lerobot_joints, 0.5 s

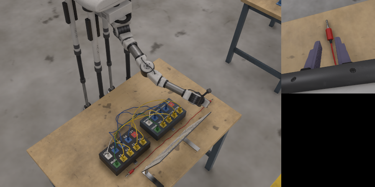R joints 20 77 -79 35 -62 75 -83, 941 127 58, 2 71 -71, 100 -1 1, 29. Torso joints 673. Base. Camera 1511 -1082 1649, -45 45 -77, 70 72 1
{"j1.pos": 20.1, "j2.pos": 76.7, "j3.pos": -79.5, "j4.pos": 35.3, "j5.pos": -61.5, "j6.pos": 75.3, "j7.pos": -82.9, "grip.pos": 26, "t1.pos": 672.6, "forward.pos": 0.0, "left.pos": 0.0, "turn_left.pos": 0.0}

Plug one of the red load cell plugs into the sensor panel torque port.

{"j1.pos": 32.0, "j2.pos": 69.5, "j3.pos": -81.7, "j4.pos": 57.8, "j5.pos": -65.6, "j6.pos": 54.3, "j7.pos": -64.5, "grip.pos": 35, "t1.pos": 672.6, "forward.pos": 0.1, "left.pos": -0.2, "turn_left.pos": 0.0}
